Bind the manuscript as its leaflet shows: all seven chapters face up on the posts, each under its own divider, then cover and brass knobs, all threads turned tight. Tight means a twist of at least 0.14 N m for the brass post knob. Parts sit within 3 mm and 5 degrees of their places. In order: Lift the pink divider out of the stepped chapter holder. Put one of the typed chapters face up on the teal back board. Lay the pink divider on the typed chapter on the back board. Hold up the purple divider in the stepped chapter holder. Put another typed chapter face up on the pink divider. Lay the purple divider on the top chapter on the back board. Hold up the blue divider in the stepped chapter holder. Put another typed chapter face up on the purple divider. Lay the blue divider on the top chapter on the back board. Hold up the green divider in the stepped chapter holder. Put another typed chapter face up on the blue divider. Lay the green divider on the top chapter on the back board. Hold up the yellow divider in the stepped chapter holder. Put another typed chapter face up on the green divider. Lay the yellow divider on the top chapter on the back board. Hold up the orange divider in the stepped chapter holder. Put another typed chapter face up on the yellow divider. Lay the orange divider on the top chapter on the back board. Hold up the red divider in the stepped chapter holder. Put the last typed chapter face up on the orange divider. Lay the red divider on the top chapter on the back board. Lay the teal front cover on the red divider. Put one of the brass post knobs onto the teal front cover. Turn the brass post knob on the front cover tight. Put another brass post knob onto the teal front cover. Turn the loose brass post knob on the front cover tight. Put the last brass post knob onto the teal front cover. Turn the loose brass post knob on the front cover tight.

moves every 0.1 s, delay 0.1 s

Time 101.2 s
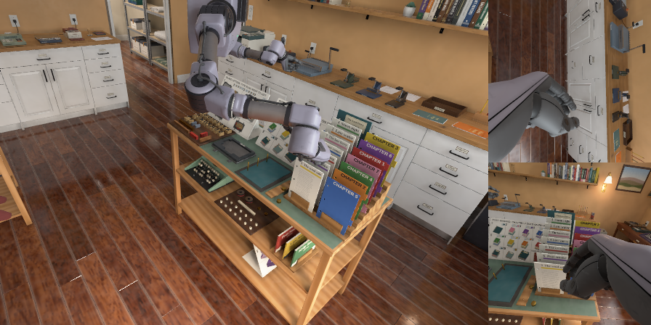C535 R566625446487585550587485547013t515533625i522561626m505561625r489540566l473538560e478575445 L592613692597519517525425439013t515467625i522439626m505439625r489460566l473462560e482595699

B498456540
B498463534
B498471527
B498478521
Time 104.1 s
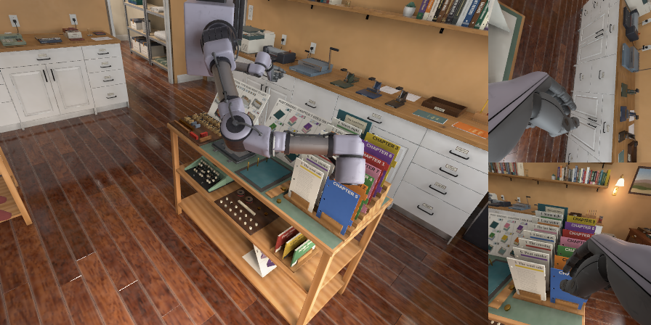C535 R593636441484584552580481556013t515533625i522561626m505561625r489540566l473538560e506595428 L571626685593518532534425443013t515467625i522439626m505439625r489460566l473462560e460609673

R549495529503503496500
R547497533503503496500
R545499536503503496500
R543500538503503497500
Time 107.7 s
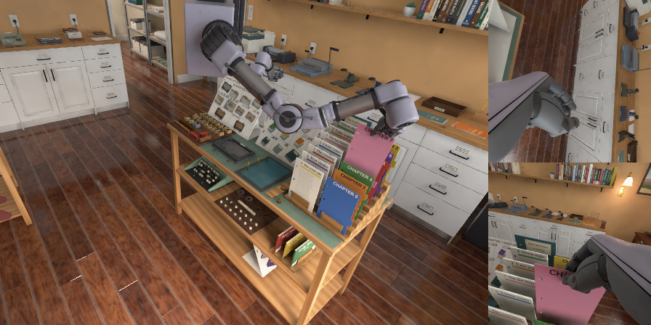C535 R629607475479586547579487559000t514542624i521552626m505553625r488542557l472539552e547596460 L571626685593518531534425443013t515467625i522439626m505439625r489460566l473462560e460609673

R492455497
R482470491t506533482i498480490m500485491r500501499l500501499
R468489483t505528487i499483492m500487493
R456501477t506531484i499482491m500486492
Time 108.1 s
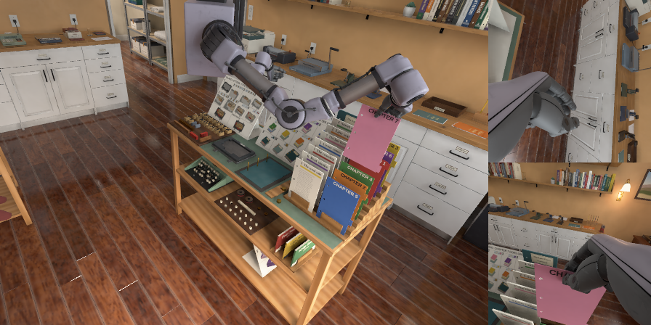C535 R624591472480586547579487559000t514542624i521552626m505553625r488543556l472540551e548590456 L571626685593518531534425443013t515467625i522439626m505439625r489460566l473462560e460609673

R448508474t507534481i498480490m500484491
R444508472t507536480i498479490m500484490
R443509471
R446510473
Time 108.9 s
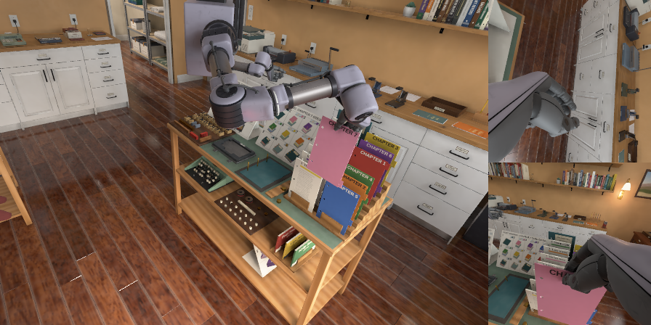C535 R586598454479586547579486560000t515542624i521552626m505553625r488543555l472540551e499571416 L571626685593518531534425443013t515467625i522439626m505439625r489460566l473462560e460609673

R481523482e499412498
R489525485e510444504
R496516492499501500500e510479505
R499505498m500484491e503497501
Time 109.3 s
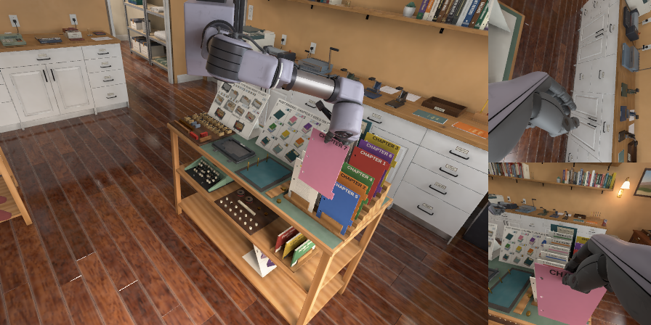C535 R579607448479585548579486559000t515542624i521552626m505553625r488543555l472540551e496542415 L571626685593518531534425443013t515467625i522439626m505439625r489460566l473462560e460609673

Rt506532483i498481490m500486492e501500500
Rt505526488i499484493m500489494
hold
R500500498e498508499
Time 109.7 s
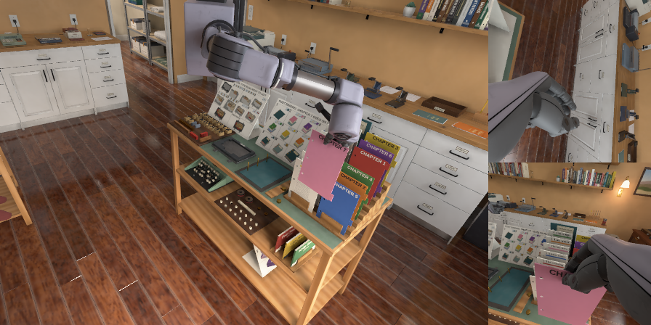C535 R579608447479586547579486559000t515542624i521552626m505553625r488543555l472540551e497541415 L571626685593518531534425443013t515467625i522439626m505439625r489460566l473462560e460609673

R502503493501500500500
R507509489
R513518485500500500500t506529486i499482492m500488494
R515528482t506533483i498480491m500486492
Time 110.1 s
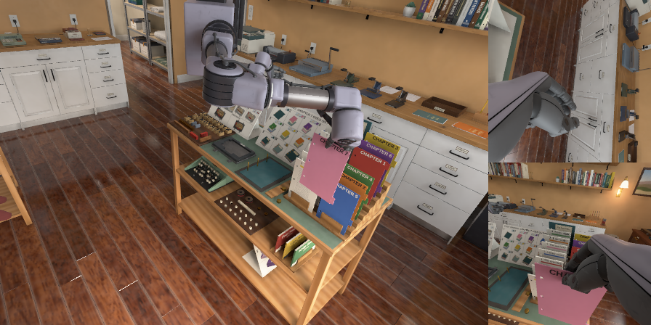C535 R581610444480585548579486559000t515541624i521553626m505553625r488543555l472540551e494556414 L571626685593518531534425443013t515467625i522439626m505439625r489460566l473462560e460609673

R508541484t507536480i498479489m500484491
R499549489500500500500
R493549494500500499500i498479489
R492542498500500499500
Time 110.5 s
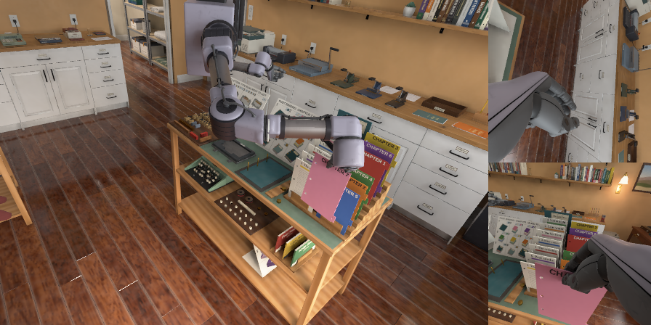C535 R583627438480585549580485559000t515542624i521552626m505552625r488543555l472540551e498581419 L571626685593518531534425443013t515467625i522439626m505439625r489460566l473462560e460609673

R494529499
R497518499m500485491
R499507499t506532483i498481491m500487493
Rt505527488i499484493m500490495
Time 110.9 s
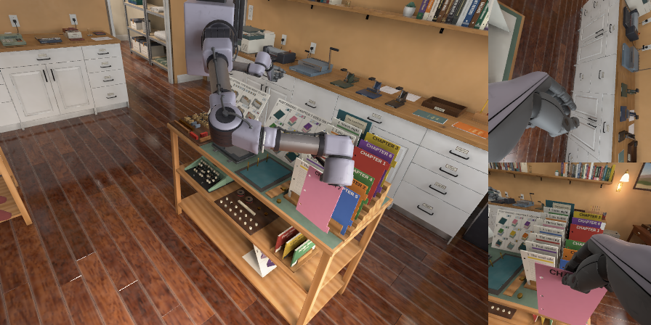C535 R581638438480585549579485559000t515542624i521552626m505552625r488543555l472540551e497588422 L571626685593518531534425443013t515467625i522439626m505439625r489460566l473462560e460609673

hold
hold
B500500499
B498499494
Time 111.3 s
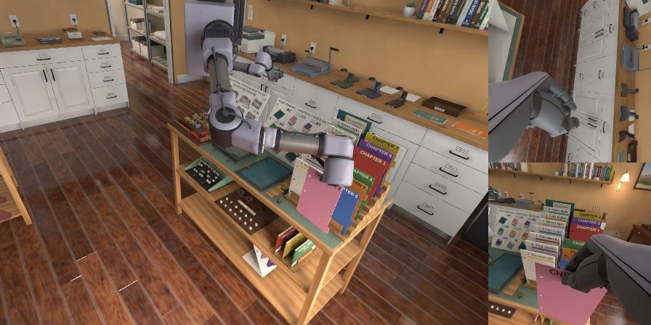C535 R581638438480585548579485559000t515542625i521553626m505553625r488543555l472540551e497588422 L571626685593518531534425443013t515467625i522439626m505439625r489460566l473462560e460609673

B495498485
B491497475
B487495465
B484494456
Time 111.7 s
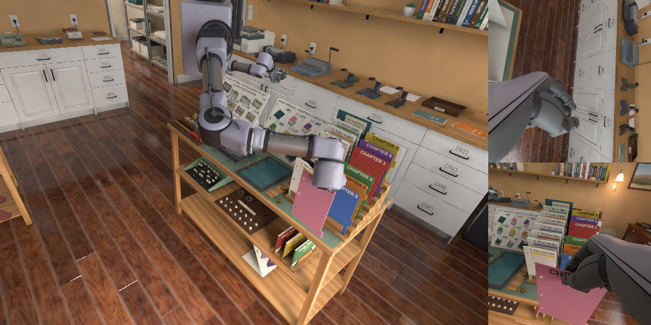C535 R572638431483585549582485555000t515542625i521553626m505553625r488543555l472540551e490588420 L575626679595518527531425441013t515467625i522439626m505439625r489460566l473462560e462609672

B481493448
B478492441
B476491435
B474491428
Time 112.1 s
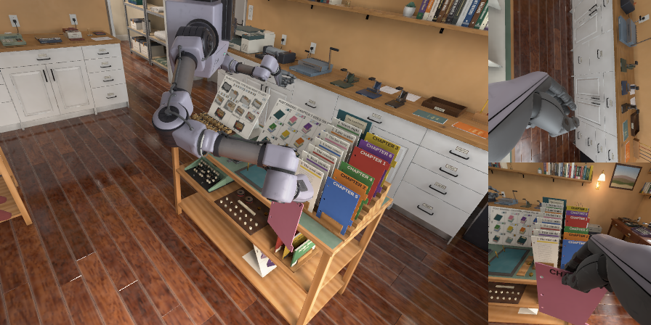C535 R543638414491585551590485541000t515542625i521553626m505553625r488543555l472540551e462588416 L585626659598518512521425437013t515467625i522439626m505439625r489460566l473462560e472609670

B472491423
B471490421
B470490418
B469490415
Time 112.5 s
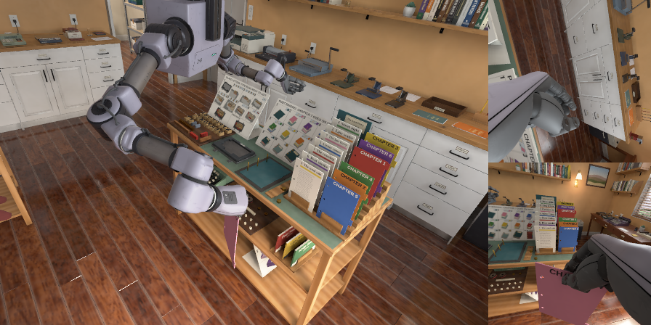C535 R498638398503585552597485520000t515542625i521553626m505553625r488543555l472540551e421588418 L594626627598518490507425434013t515467625i522439626m505439625r489460566l473462560e485609663

B469490415
B470490417
B471490420
B472490421
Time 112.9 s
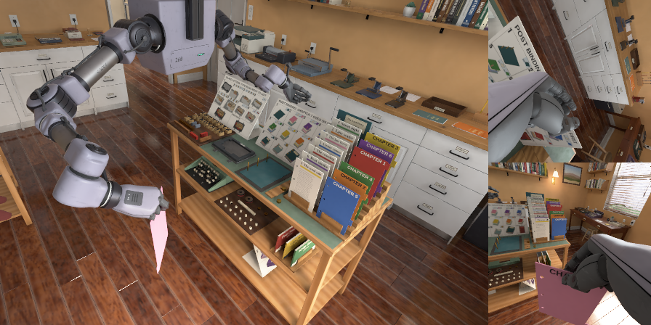C535 R452638393514585550599485499000t515542625i521553626m505553625r488543555l472540551e376588431 L595626596593518469493425434013t515467625i522439626m505439625r489460566l473462560e498609653

B474491427
Rt505529485i499482491m500488493 B476492433
Rt506531484i498481491m500487493 B478492439
Rt505527487i499483492m500489494 B481493447
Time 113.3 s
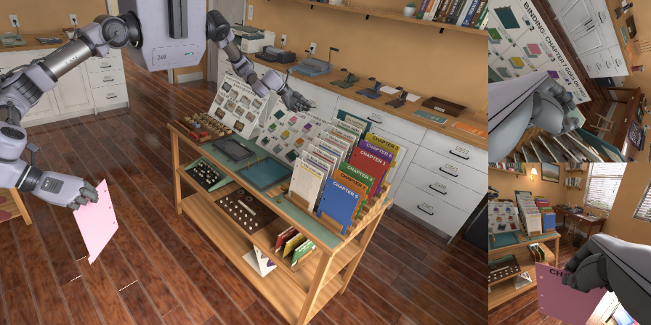C535 R401638399526585545596485475000t515542624i521553626m505553625r488543555l472540551e340588452 L589626561583518447477425438013t515467625i522439626m505439625r489460566l473462560e508609641

Rt506531484i498481491m500487493 B484494455
Rt505527487i499483492m500489494 B486495462
Rm500490494 B490496472
B494497482
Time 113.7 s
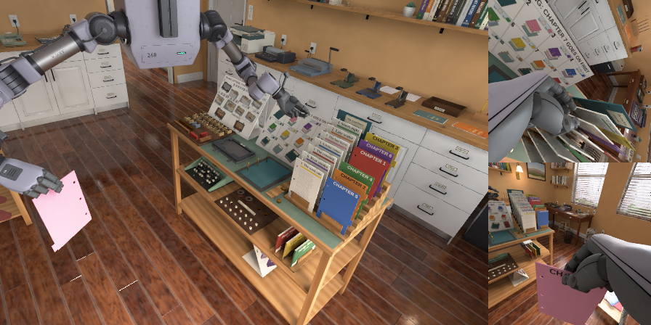C535 R376638407531585542592485463000t515542624i521553626m505553625r488543555l472540551e320588469 L582626545576518437469425441013t515467625i522439626m505439625r489460566l473462560e512609633

B497498492
Rt505526488
hold
hold
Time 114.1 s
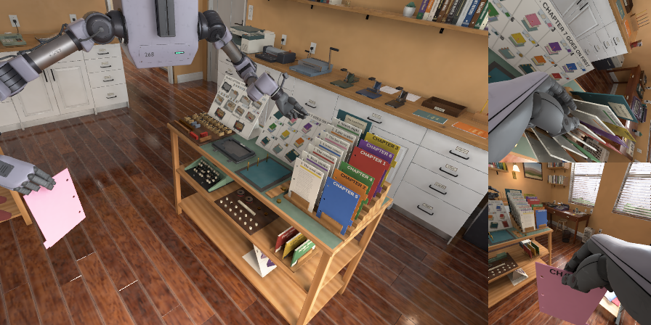C535 R371638408532585541591485461000t515542624i521553626m505553625r488543555l472540551e315588473 L580626542574518435468425442013t515467625i522439626m505439625r489460566l473462560e513609631

hold
hold
L502503504501498495500
L504507508503495490500
L505514513506491483500
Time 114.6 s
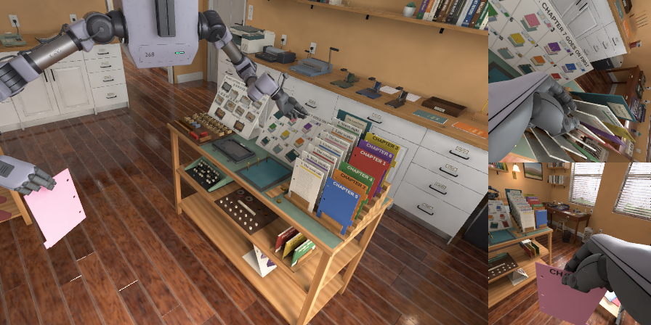C535 R372638408532585541591485461000t515542624i521553626m505553625r488543555l472540551e315588473 L581626542575517436467426441013t515467625i522439626m505439625r489460566l473462560e511611631

L507518515509489477500
L507520511511491478500
L505519504511495482500
L506520498512497484500
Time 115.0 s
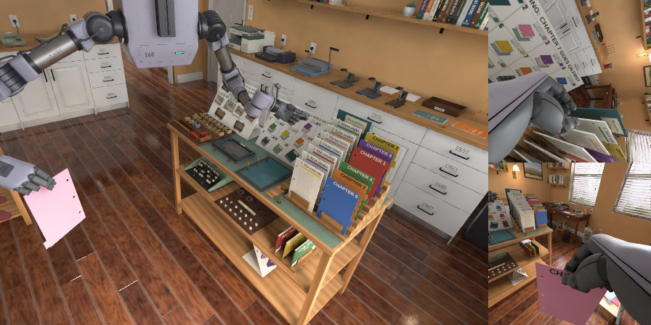C535 R371638408532585541591485461000t515542624i521553626m505553625r488543555l472540551e315588473 L584633548585501447457445429013t515467625i522439626m505439625r489460566l473462560e495625622

L506523493515499485500
L506524487516501488500
L507525482516503491500
L511528474518506492500
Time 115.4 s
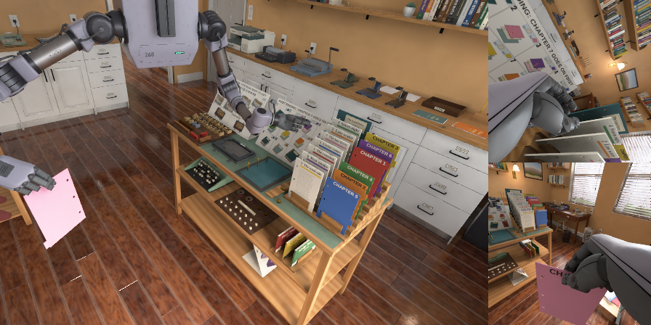C535 R371638408532585541591485461000t515542624i521553626m505553625r488543555l472540551e315588473 L587641545585493448449470419013t515467625i522439626m505439625r489460566l473462560e490631613

L513530468519508493500
L511525472515507496500
L507516481509504498500
L504508491505502499500
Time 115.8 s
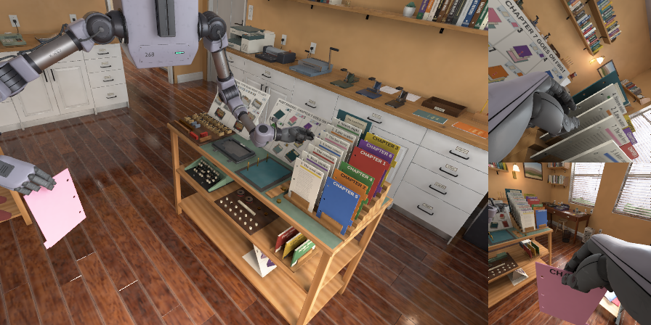C535 R371638408532585541591485461000t515542624i521553626m505553625r488543555l472540551e315588473 L591653533580498440440496420013t515467625i522439626m505439625r489460566l473462560e493634601

hold
hold
hold
L504499496
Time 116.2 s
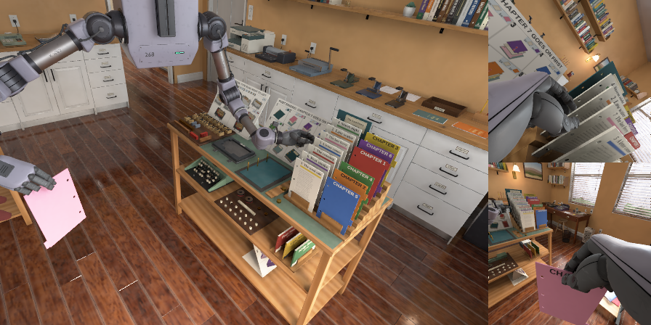C535 R371638408532585541591485461000t515542624i521553626m505553625r488543555l472540551e315588473 L592655530579500439439500421013t515467625i522439626m505439625r489460566l473462560e494634599

L508499490
L512499486
L514499484500501501500
L513499486
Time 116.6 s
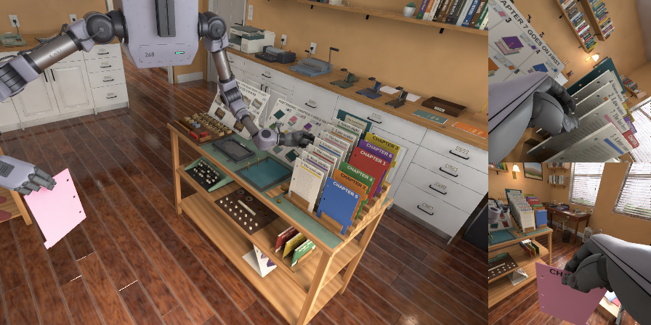C535 R371638408532585541591485461000t515542624i521553626m505553625r488543555l472540551e315588473 L595655527579500439439500421013t515467625i522439626m505439625r489460566l473462560e496634595

L510499489t500498500i500503500m500502500
L505500493t500494500i499506500m500505500
Rt504527487m500490495 Li499506500
L500500500t500495500i499507500m500505500
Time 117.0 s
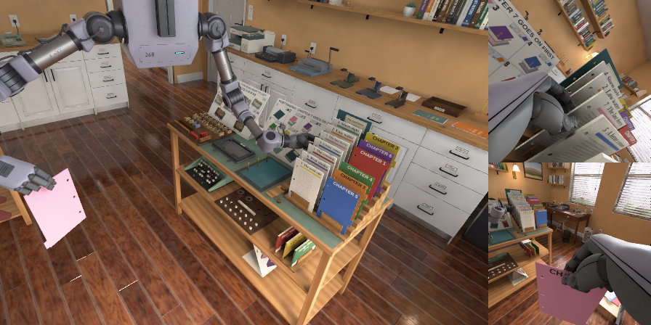C535 R371638408532585541591485461000t515542624i521553626m505553625r488543555l472540551e315588473 L599655522578500438438499422009t515465625i521442626m505441625r489460566l473462560e499634590

Lt500495500m500505500
Lt500499500i500503499m500505500
Lt501491497i499507497m500503498l500500499
Lt503476490i499513495m500508495r500500498l500500497
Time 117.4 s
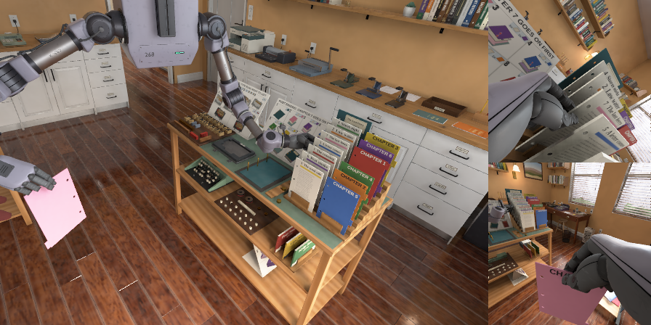C535 R371638408532585541591485461000t515542624i521553626m505553625r488543555l472540551e315588473 L599655522578501438438499422001t515462625i521446627m505446626r489460566l473462560e499634590

Lt505464481i498519492m500514491r500500497
Lt505463479i498521490m500516490r500500497l500500497
Lt506464480i498522489r500500497l500500498
Li498523489m500517490r500500497l500500498
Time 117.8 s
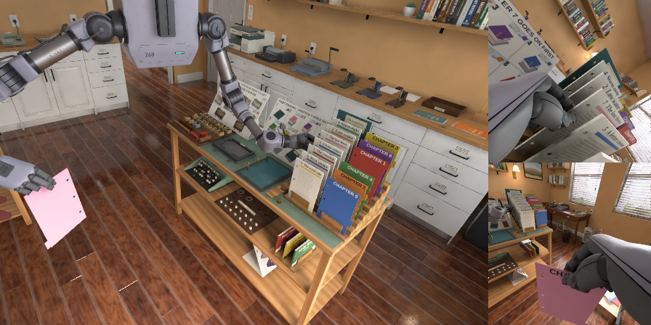C535 R371638408532585541591485461000t515542624i521553626m505553625r488543555l472540551e315588473 L599655522578500438438499422000t514458624i521447626m505447625r489460563l473462556e499634590

Lr500500497l500500498
Lm500516490r500499497l500500498
L499499501
L497494504r500499498l500499498
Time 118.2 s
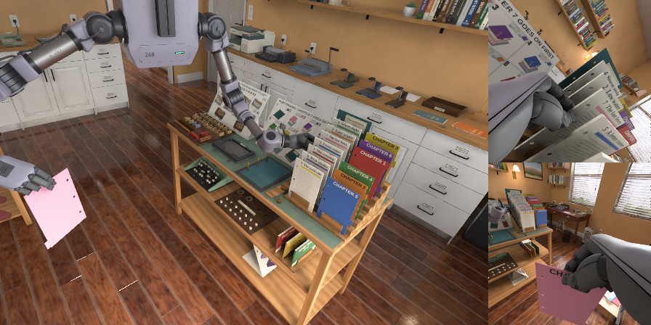C535 R371638408532585541591485461000t515542624i521553626m505553625r488543555l472540551e315588473 L599655522578500438438499422000t514459624i521447626m505447625r488459559l473462554e499634590

L492489509
L483489519r500499498l500499498
L473491529
L464495538
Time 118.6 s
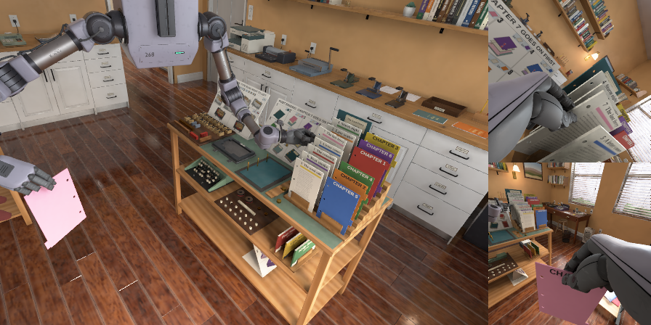C535 R371638408532585541591485461000t515542624i521553626m505553625r488543555l472540551e315588473 L594651528578501438438499422000t514459624i521447626m505447624r488458556l473461552e496634596

L459498544m500516491r500499499l500499499
L458500546499500500500
L458501545498500501500
L466506533493500506500
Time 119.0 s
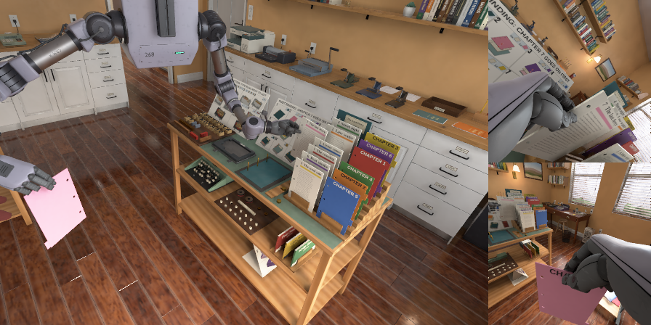C535 R371638408532585541591485461000t515542624i521553626m505553625r488543555l472540551e315588473 L577650546578502438438498422000t514459624i521447626m505447625r488457555l472460551e486630617

L474512519488499512500
L480517510484499517500
L482520507482500520500
L482521507481500521500
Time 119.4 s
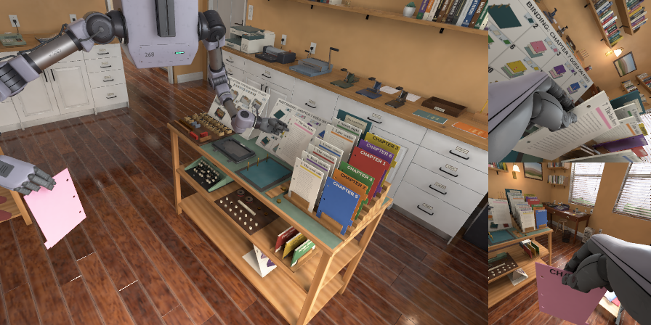C535 R371638408532585541591485461000t515542624i521553626m505553625r488543555l472540551e315588473 L566656555578506438441472424000t514459624i521448626m505447625r488457555l472460550e476625628

L482521507481499521500
L482522507480499522500
L482522507480500522500
L482521507480500522500
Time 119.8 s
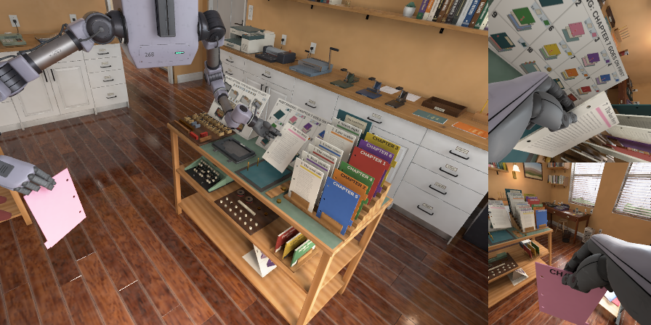C535 R371638408532585541591485461000t515542624i521553626m505553625r488543555l472540551e315588473 L558665557576513436457436436000t514459624i521448626m505447625r488457555l472460550e470622633

L482521507481500522500
L482522507481500522500t508464480
L483522507481500522500
L483521507481500522500
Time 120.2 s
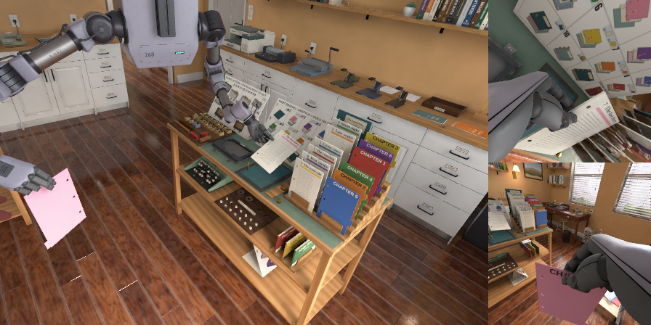C535 R371638408532585541591485461000t515542624i521553626m505553625r488543555l472540551e315588473 L552673560572517432479413455000t514459624i521448626m505447625r488457555l472460550e469616640

L483522507481500521500
L486524506484500518500
L489526505488501514500
L494527502493501508500
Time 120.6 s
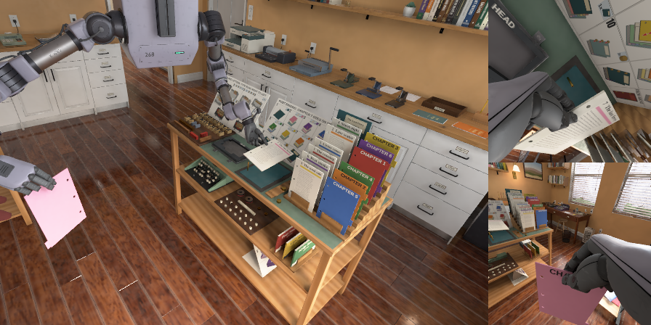C535 R371638408532585541591485461000t515542624i521553626m505553625r488543555l472540551e315588473 L544684563566520428509402481000t515459624i521448626m505447625r488457555l472460550e472610646

L498525501498500503500
L500518500500500501500
L500510501
L500504501
